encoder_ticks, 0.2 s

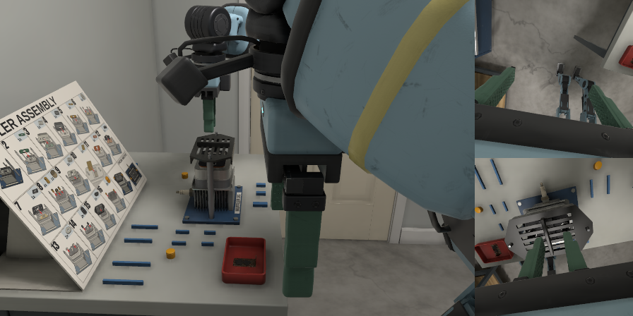R joints 123 47 -81 97 96 -103 53, 519 -266 195, 1 0 -100, -4 -100 0, 29. L joints 129 57 -71 113 -69 115 -118, 411 287 282, 0 0 -100, 0 -100 0, 110. Torso joints 420. Base. Camera 452 575 471, 1 -92 -39, -100 -1 0
3442,2588,1123,3148,3144,877,2646,29,3520,2697,1238,3333,1258,3351,702,110,420,0,0,2048

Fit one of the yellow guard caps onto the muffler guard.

3435,2602,1124,3071,3120,871,2552,32,3520,2696,1238,3332,1258,3351,702,110,420,0,0,2048
